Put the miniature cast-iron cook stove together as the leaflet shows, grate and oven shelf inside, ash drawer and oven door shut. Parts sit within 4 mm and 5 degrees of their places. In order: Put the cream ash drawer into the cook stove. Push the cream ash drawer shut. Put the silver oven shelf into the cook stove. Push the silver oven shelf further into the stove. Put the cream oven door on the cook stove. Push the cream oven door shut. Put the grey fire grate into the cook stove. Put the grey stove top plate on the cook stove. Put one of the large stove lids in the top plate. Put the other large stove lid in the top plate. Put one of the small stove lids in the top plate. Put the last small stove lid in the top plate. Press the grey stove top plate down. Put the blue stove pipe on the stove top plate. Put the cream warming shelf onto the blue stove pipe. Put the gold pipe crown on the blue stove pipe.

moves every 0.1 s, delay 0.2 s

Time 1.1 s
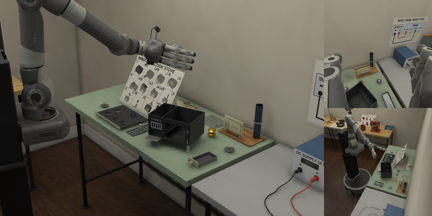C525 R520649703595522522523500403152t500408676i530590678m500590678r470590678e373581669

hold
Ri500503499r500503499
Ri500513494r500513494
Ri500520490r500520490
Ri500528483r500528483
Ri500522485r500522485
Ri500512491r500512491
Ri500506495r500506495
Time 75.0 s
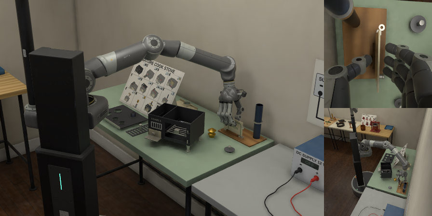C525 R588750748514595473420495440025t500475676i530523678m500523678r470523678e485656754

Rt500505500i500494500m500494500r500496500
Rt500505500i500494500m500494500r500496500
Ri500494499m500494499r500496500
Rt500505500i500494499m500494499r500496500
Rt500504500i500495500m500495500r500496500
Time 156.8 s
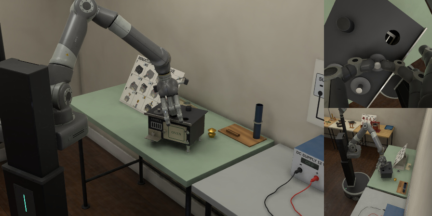C525 R512727722523597499499499400011t500481658i530594676m500515660r470595676e415604716

R499506500
R500504500
hold
hold
Rt500504498m500493497
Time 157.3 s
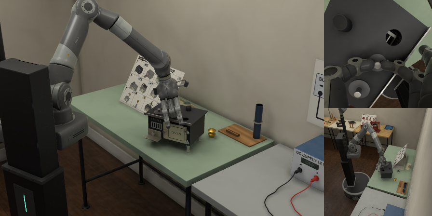C525 R512730722523597499499499400011t500481657i530594676m500515660r470595676e416605716

Rt500501499m500498499
Rt500499500m500501500
Rt500498500m500502500
Rt500497500m500503500
Rt500496500m500504500
Rt500493500i500514493m500508500r500514493
Rt500496500i500520489m500506500r500520489
Ri500517490r500517490
Ri500515489r500515490
R500499500i500512491r500511491
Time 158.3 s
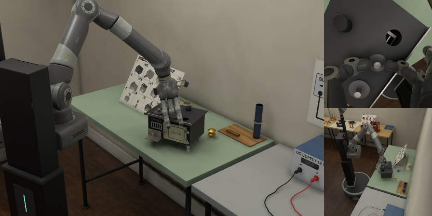C525 R512730722523597499499499400026t500474658i530609669m500523660r470609669e416605716

R500491500r500510493
R500482501i500506496
R503480505501497501500
R507483512501492502500r500501499
R512488520501486502500
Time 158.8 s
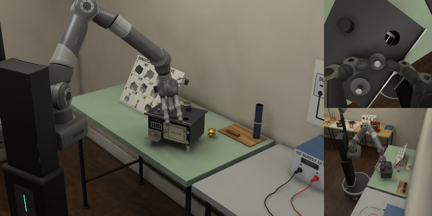C525 R512724722523597499500499400027t500474658i530625657m500524660r470624658e414602714

R515490528502480502500i500502498
R516489535503475502500
R516489538504472502500
R514490539505470501500
R512493538505470500500
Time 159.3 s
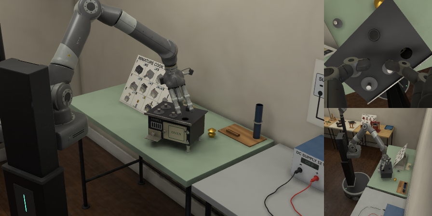C525 R519718737518598510535503406027t500474658i530623659m500524660r470624657e423604711

R509498537506470498500
R508504536507470497500
R507511536507471497500
R507519536508471496500
R506530535509471495500
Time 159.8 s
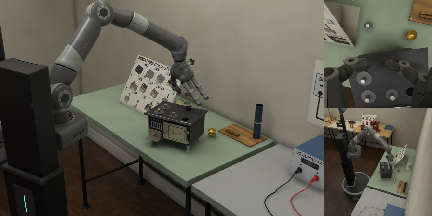C525 R525717758509596526580508441027t500474658i530623659m500524660r470624657e436609708

R506539534509472494500
R506548533509474493500
R505553531509477493500
R505552526508481494500
R505547521507485494500
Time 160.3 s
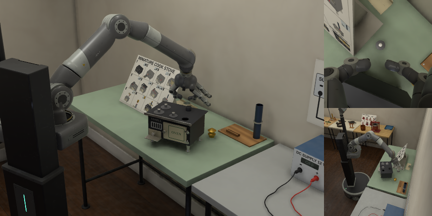C525 R528736777500591542600504491027t500474658i530623659m500524660r470624657e454626708

R504537515505489495500
R502525509504493497500
R501513504
hold
R499500500
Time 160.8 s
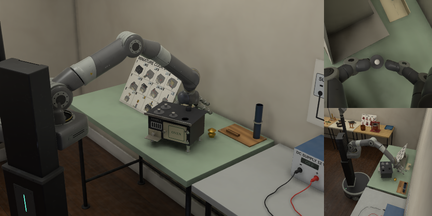C525 R530756786496587550599496515027t500474658i530623659m500524660r470624657e463641708

hold
hold
hold
R500509501
R501517501
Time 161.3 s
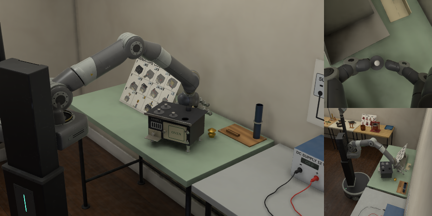C525 R531756786497586550599496514027t500474658i530623659m500524660r470624657e463641708

R501520500
R501517500
R500516500
R500513501
R500508500
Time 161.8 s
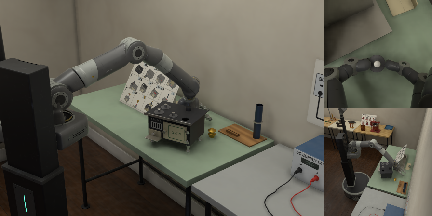C525 R531766786496586550599496514027t500474658i530623659m500524660r470624657e466648709

hold
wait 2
Rt500500501
Rt500504501i500502498m500495500
hold
Rt500504501m500495500
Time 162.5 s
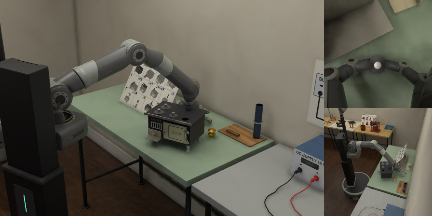C525 R531767787497586550599496514025t500475657i530623659m500523660r470624657e466649709

Rt500503501m500494500
Rm500495500
Rt500503500m500494499
Rt500503500m500500499
Rt500504500
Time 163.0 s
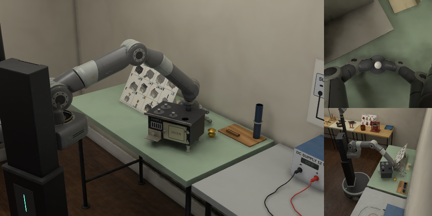C525 R531767787497586550599496514013t500480658i530622660m500516661r470624657e466649709

Rt500500499i500502498m500495498r500499501
Rt500501499i500499501m500490496r500495504
Rt500503498i500495504m500487494r500493506
Rt500504498i500492506m500490495r500492506
R499499500t500505498i500491507m500490496r500492506
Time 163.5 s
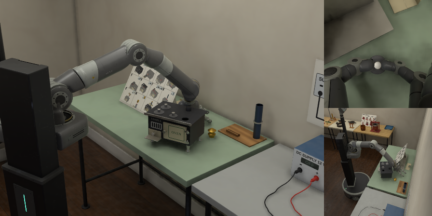C525 R531768787497586550599496514011t500480657i530620661m500514660r470620660e466649709

R500496500i500492506r500492506
R500491500i500492505r500492505
R500486500t500504498i500496503m500492496r500492505
R500483500t500503499i500497502m500495498r500492505
R500483500t500502499i500498501m500496498r500493504
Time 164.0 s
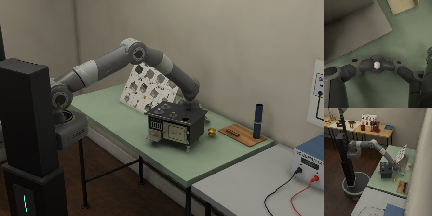C525 R531764786497586550599495514010t500480657i530607670m500514660r470609668e465646709

R500487500t500503499i500501499m500495497r500493504
Rt500504498i500503498m500493496r500493504
Rm500492496r500494503
Rt500505497i500504497m500491495r500494503
Rt500506497
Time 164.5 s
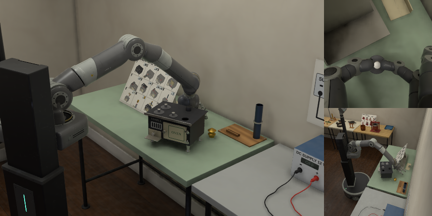C525 R531759786497586550599496514011t500480658i530605672m500514660r470599674e464643709

R502493498500501500500m500491495
R508484495500505500500m500490495r500498501
R513471489500510500500
R515460482500514500500
R513453476500517500500
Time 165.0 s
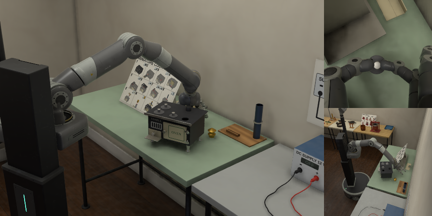C525 R535750783502586550600495503010t500480657i530602674m500514660r470595676e463638707

R509451469500518500500e475456491
R503452463500519501500
R499454458500519501500
R494459455500519500500
R490464452500520500500
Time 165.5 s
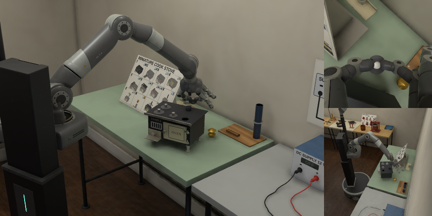C525 R538726766518586548596496472010t500480657i530602674m500514660r470595676e449614700

R486471448499521501500
R484478445499521501500
R483489443500522501500
R483502443500524501500
R486516448499523500500
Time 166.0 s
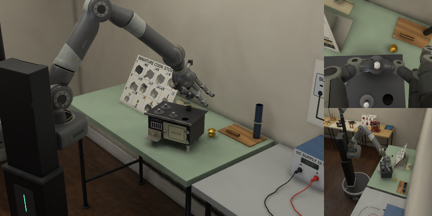C525 R531712737535585538577497436010t500480657i530602674m500514660r470595676e430595689

R490527457499521500500
R495530467499517500500
R497526478499512500500
R498517488499507500500
R499507495
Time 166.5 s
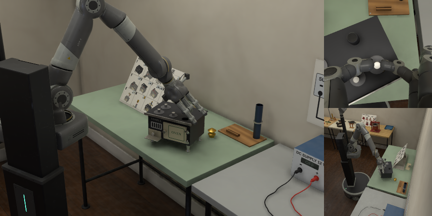C525 R526724716547585524550497413010t500480657i530602674m500514660r470595676e428593685

hold
hold
hold
R500502501
R500504501
R500506500
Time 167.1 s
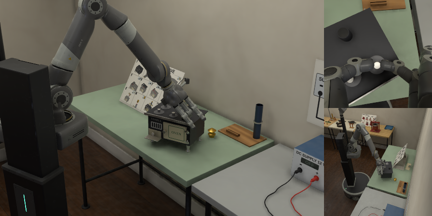C525 R526726714547585522548496412010t500480657i530602674m500514660r470595676e429593685

R500506499
R500506500
R500505500
R500503500
hold
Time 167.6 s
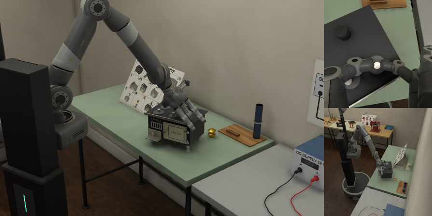C525 R526729715547585522548496412010t500480657i530602674m500514660r470595676e432595683

hold
Rt500505498i500505497m500492496
Rt500501500i500502499m500497499
Rt500499500i500501500m500501500
Rt500498500i500499501m500502500
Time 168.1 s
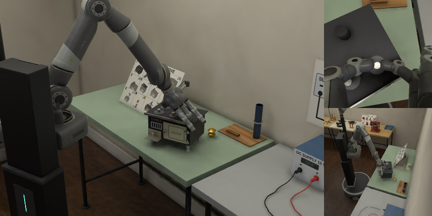C525 R526729715547585522548496412010t500480657i530603673m500514660r470595676e432595683

Rt500496500m500503500
Rt500495501m500504500
Rt500487501i500509494m500515499r500514493
R500501500t500478505i500512492m500524501r500517491
Rt500476507i500518487m500518501r500517490
Rt500478507i500513491m500508501r500516489
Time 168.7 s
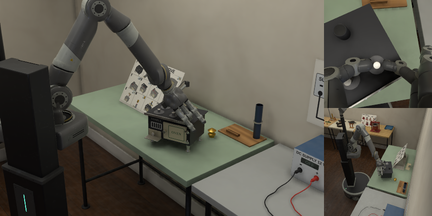C525 R526729714547585522548496412027t500474656i530604673m500524660r470601673e432595683

R500501501t500490503m500500501r500514490
R500494501r500510492
R500487502t500498501i500507494
R503482503500500500500t500504499i500507494r500502498
R508484504t500507497r500505496
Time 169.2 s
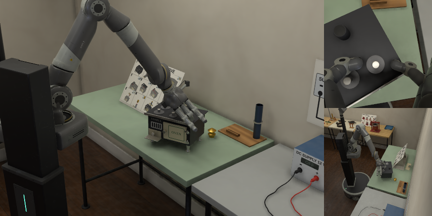C525 R527727714547585522548497412058t500455662i530618663m500536662r470622659e429594685

R517488509499499501500t500507497i500503497
R525491514499498502500t500504499r500503497
R534490520499498502500
R541488522499498502500i500503497
R542492523499497502500t500501500
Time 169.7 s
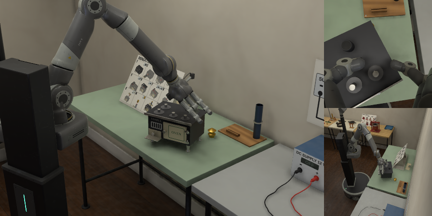C525 R537719721544587523550497413051t500462660i530622660m500536662r470625657e430598695

R539499521499497502500
R530504515499498501500
R519506510500499500500
R508504506i500504496
hold
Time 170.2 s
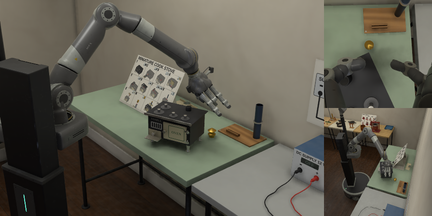C525 R555719730540589522553497416050t500462660i530622660m500536662r470625657e441610705

hold
Ri500503497
R500500499500500500500
Ri500503497 B508500495
B522500487
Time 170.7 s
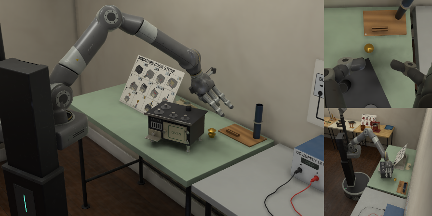C525 R556719731540589523554498416050t500462660i530622660m500536662r470625657e442611705

B536499480
Ri500503497 B547499475
R501500500 B554499472
B557499469
Ri500503497 B555499468
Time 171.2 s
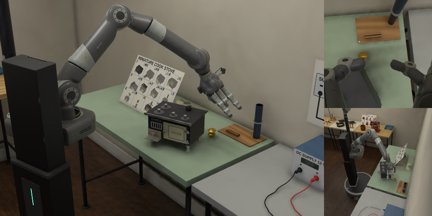C525 R571719731542589520547498412050t500462660i530620661m500536662r470625657e458611716

B549499470
Ri500503497 B538499476
Ri500503497 B525500484
Ri500503497
Ri500503497
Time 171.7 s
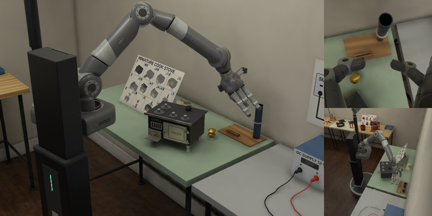C525 R595720732543589515537498407050t500462660i530618663m500536662r470625657e478611728

hold
R500500500
hold
hold
hold
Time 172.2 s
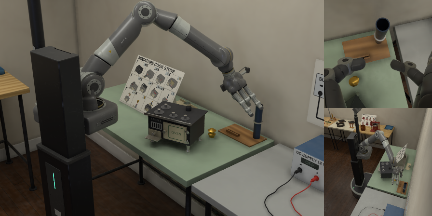C525 R595719732544589515537498407050t500462660i530616665m500536662r470625657e478611728

hold
hold
hold
R513499504500499501500
R527497508
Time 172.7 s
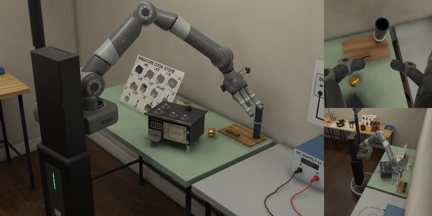C525 R595719732544589515537498407050t500462660i530616665m500536662r470625657e478611728

R538497512499498502500
R542496514499497502500
R537496512500498502500
R528498508500498501500
R515498504
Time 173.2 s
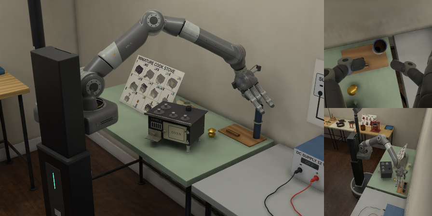C525 R612717737540590515540498408050t500462660i530616665m500536662r470625657e492627729

hold
R500499500
hold
hold
hold
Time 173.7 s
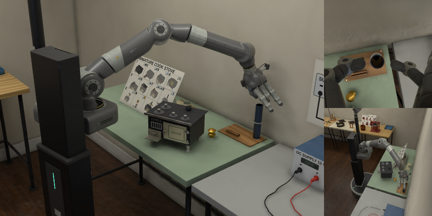C525 R618717739539591516541498409050t500462660i530616665m500536662r470625657e495631728

R500510500
R501521500501500500500
R501525500
R500522500
R499518501
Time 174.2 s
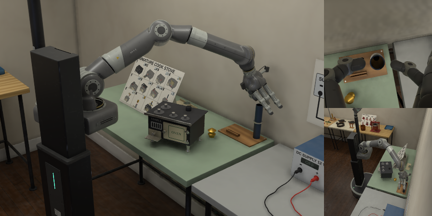C525 R618723739539591516541499409050t500462660i530616665m500536662r470625657e496634728

R500516500
R500509499
hold
hold
R500500501
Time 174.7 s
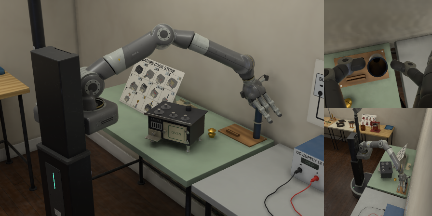C525 R618731739539591517541499409050t500462660i530616665m500536662r470625657e497636728

Rt500504498i500509492m500496498
Rt500505498m500495498
hold
Rm500495499
Rm500495500
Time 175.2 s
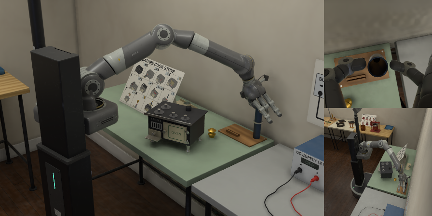C525 R618731739539590517541499409043t500466658i530619662m500532660r470625657e497636728

Rt500507500m500495500
Rt500506500m500495500
Rm500495500
Rt500498500m500499500
Rt500504497i500502498m500489495r500496503
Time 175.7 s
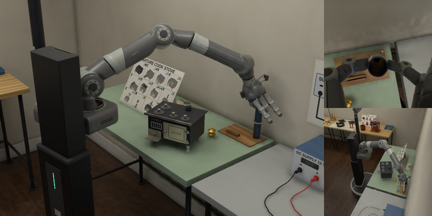C525 R618731739539590517541499409032t500471658i530620661m500526660r470625657e497636728

Rt500511494i500499501m500480489r500493506
Rt500517492i500495504m500474485r500493506
R500499500i500494505r500492506
R500496500t500518492i500493505m500474486r500492506
R500492500i500495503r500492506
R500487500i500496502r500492505
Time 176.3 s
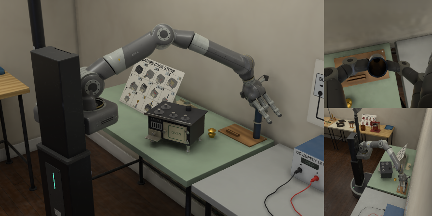C525 R618731739539590517541499409028t500472657i530614666m500523659r470616664e497636728

R499483500i500494503r500492505
R499482500i500492505r500492505
R499484499i500492505r500492505
R500490500i500493504r500492504
Ri500497502
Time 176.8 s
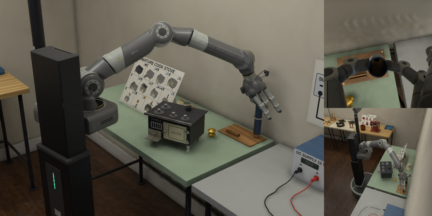C525 R618724739539590517541499409028t500473657i530604672m500524659r470604672e496633728

hold
Ri500499500r500497501
R498498500i500501499r500497501
R490493498
R479487497i500498501
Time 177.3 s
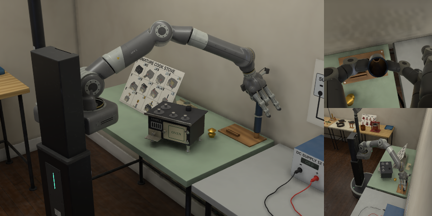C525 R618722739539590517541499409028t500473657i530599675m500524659r470596676e496632728

R467478497500499500500
R459472496
R454469496
R452467496499499501500
R451466498499498501500
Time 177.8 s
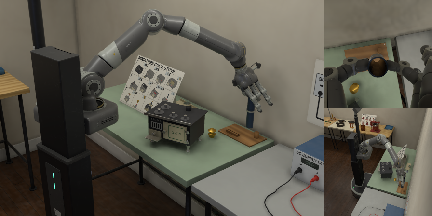C525 R600710737540590517542499409028t500473657i530597676m500524659r470594676e480613728

R450466499
R450467500500499502500
R449469500500498502500
R448472501
R446475502499498501500
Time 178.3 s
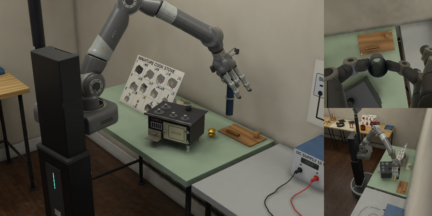C525 R572693737540590519545499411028t500473657i530597676m500524659r470594676e454592721

R444481503499498501500
R443488503499498502500
R447496502
R454503502499499501500
R465506501499499501500
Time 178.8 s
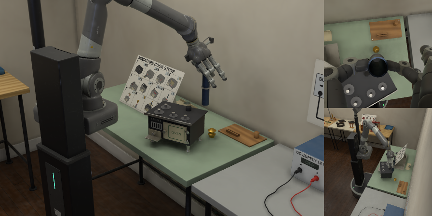C525 R545684739539590519548499412028t500473657i530597676m500524659r470594676e429582700

R477505500500499501500
R489503500
hold
hold
R500499500
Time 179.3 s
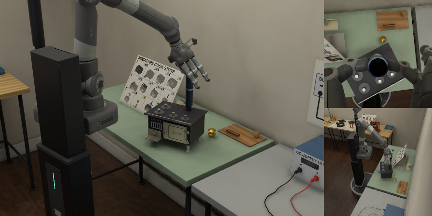C525 R531687739538590520549498413028t500473657i530597676m500524659r470594676e424581690

R499499500500500501500
R499501501
R500503501
R500506500
R500509499
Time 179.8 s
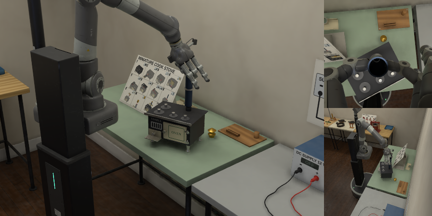C525 R531687740537591520549499413028t500473657i530597676m500524659r470594676e424581691

R499510500
R500509500
R500508500
R500507500
R500504500
